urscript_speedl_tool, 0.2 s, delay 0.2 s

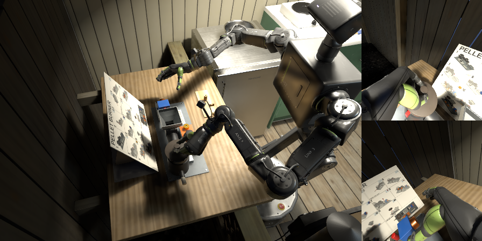R -67 807 910, -50 53 -69, -80 2 60, 96, tips 15 -16 121, 21 110 122, 4 110 123, -12 110 120, -28 108 100. L -15 803 532, -69 69 23, 30 -2 95, 8, tips 15 -31 123, 15 -64 125, 7 -45 63, -10 -43 56, -22 -42 51. Base. Camera 970, 0 77 64, 100 0 0

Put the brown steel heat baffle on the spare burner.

speedl(in_tool([0.000, 0.000, 0.000, 0.00, 0.00, 0.00]), a=5) # right
rq_move(0) # right
set_thumb([0.000, 0.000, 0.000]) # right
set_index([0.000, 0.000, 0.000]) # right
set_middle([0.000, 0.000, 0.000]) # right
set_ring([0.000, 0.000, 0.000]) # right
set_little([0.000, 0.000, 0.000]) # right
speedl(in_tool([-0.013, 0.007, 0.004, 0.03, 0.10, 0.04]), a=5) # left
rq_move(255) # left
set_thumb([-0.005, 0.004, 0.004]) # left
set_index([0.000, 0.000, 0.000]) # left
set_middle([0.000, 0.000, 0.000]) # left
set_ring([0.000, 0.000, 0.000]) # left
set_little([0.000, 0.000, 0.000]) # left
set_base([0.000, 0.000, 0.00])
